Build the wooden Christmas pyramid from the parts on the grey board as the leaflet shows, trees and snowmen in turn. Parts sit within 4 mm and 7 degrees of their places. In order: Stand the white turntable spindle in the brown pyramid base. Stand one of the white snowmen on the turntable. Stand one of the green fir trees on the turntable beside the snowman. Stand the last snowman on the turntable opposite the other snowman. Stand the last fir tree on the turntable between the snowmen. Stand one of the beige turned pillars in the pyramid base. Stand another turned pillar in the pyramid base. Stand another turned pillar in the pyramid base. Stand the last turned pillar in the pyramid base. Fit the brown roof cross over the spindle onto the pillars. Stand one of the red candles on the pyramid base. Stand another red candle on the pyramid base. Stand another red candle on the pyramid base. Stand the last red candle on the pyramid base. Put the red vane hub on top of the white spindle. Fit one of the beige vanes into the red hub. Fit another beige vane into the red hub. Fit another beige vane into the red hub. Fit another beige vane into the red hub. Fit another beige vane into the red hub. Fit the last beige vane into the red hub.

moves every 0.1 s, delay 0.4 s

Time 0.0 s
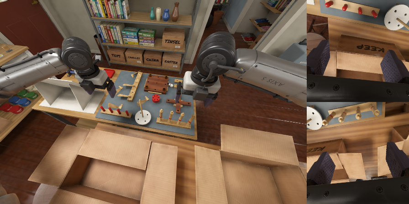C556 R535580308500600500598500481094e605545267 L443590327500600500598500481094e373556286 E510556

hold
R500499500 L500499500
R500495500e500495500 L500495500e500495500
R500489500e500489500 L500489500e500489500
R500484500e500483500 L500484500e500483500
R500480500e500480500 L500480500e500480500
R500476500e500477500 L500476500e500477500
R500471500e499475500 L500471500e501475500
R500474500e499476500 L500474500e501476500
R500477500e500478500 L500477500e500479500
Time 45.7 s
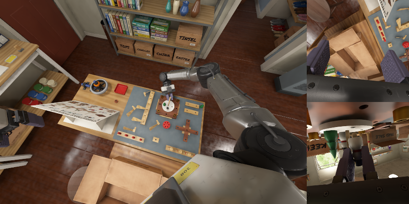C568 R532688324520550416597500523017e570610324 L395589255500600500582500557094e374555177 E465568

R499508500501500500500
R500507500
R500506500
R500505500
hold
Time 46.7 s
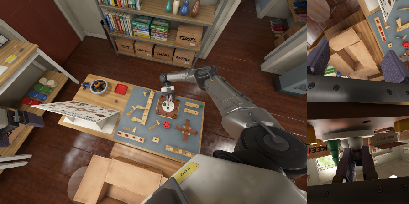C568 R532692324520551416597500523017e568613322 L395589255500600500582500557094e374555177 E465568

hold
hold
hold
hold
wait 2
R499497505
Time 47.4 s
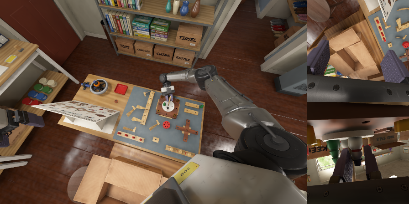C568 R532692324520551416597500523028e568613322 L395589255500600500582500557094e374555177 E465568

R496492513
R495488519500502500500
R496487518499506500500
R503489512498511501500
R512491505497515501500e524493501
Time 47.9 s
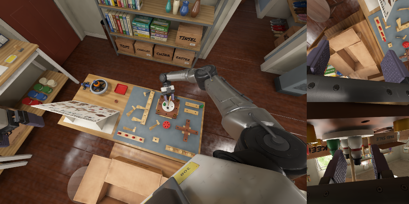C568 R532691325520551416597500523046e568613323 L395589255500600500582500557094e374555177 E465568

R526493498497519501500e543490501
R539493491496523500500
R548495487496525500500
R551496485496524501500
R550498484497523501500
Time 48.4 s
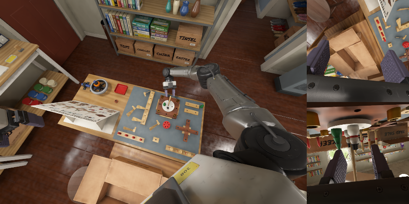C568 R533686331505549413600501506046e570611323 L395589255500600500582500557094e374555177 E465568

R550499484497523501500
R551501485497523501500
R551502486497522501500e541485479
R551504487498523501500e537488478
R551506489498523501500e534494475
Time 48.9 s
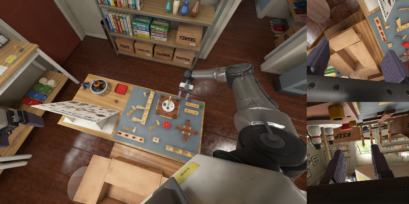C568 R557683324468544416594501465046e602605318 L395589255500600500582500557094e374555177 E465568

R546508491498521501500e528498475
R534508494499517501500e519502481
R524508497499514501500e515508481
R522508497499513501500e515512478
R523509497499513501500e514515476
